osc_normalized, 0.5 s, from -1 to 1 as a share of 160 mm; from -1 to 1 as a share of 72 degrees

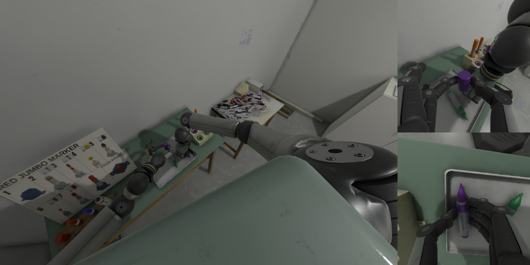R 512 -115 26, 9 2 -100, -46 89 -3, 18, tips 0 -19 145, 23 17 147, 0 16 147, -23 16 147. L 495 -19 202, 71 -57 -41, -58 -81 11, 18, tips 0 19 145, 23 -77 145, 0 -16 146, -23 -77 145. Base. Camera 120 -31 806, 52 -25 -82, -43 -90 0

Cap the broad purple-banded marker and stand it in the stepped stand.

[0.000, 0.000, 0.000, 0.000, 0.000, 0.000, 1.00, 0.000, 0.195, -0.100, 0.000, -0.104, -0.033, 0.000, -0.075, -0.043, 0.000, -0.075, -0.038, 0.000, 0.000, 0.000, 0.000, 0.000, 0.000, 0.96, 0.000, 0.000, 0.000, 0.000, 0.000, 0.000, 0.000, 0.000, 0.000, 0.000, 0.000, 0.000, 0.000, 0.000, 0.000]
